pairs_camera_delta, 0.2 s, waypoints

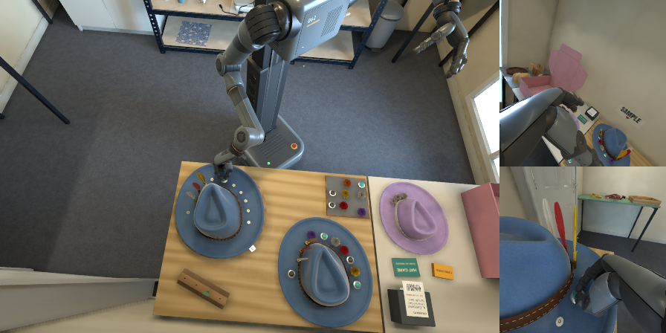R -113 44 1139, 2 81 59, -99 -7 13, 0, tips 18 38 122, 24 55 124, 6 44 74, -13 40 66. L 544 -311 774, -57 80 20, -78 -60 17, 96, tips 17 13 122, 29 -106 123, 6 -107 125, -18 -107 121. Base. Camera 1963, 4 -39 -92

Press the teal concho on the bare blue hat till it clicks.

R: position x=+0 y=+6 z=+13 rotation rx=+0.8 ry=+0.2 rz=+0.0 grip=+1 thumb thumb_x=+0 thumb_y=+4 thumb_z=-1 index index_x=+0 index_y=-4 index_z=-2 middle middle_x=+0 middle_y=+0 middle_z=-2 ring ring_x=+0 ring_y=+0 ring_z=-3 | L: position x=-2 y=+3 z=-1 rotation rx=+0.1 ry=+0.1 rz=+0.0 | base forward=+0 left=+0 turn_left=+0.0
